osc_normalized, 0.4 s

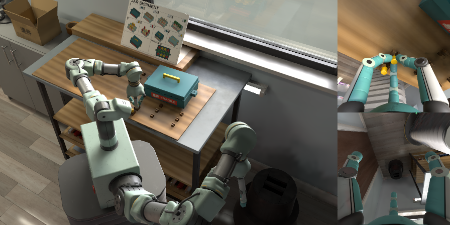R 377 -318 1274, 0 0 -100, 0 100 0, 142, tips 0 -82 147, 71 41 147, -71 41 147. L 240 510 924, 0 0 -100, 97 26 0, 9, tips 0 13 145, 11 -6 145, -11 -6 146. Base. Camera -29 -919 2340, 21 66 -72, 95 -32 -2

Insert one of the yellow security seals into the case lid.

[0.000, 0.000, 0.000, 0.000, 0.000, 0.000, -1.00, 0.000, 0.000, 0.000, 0.000, 0.000, 0.000, 0.000, 0.000, 0.000, 0.038, 0.066, 0.370, -0.012, -0.010, 0.000, 1.00, 0.000, -0.014, -0.012, -0.015, 0.007, -0.015, 0.015, 0.007, -0.014, 0.000, 0.000, 0.000]
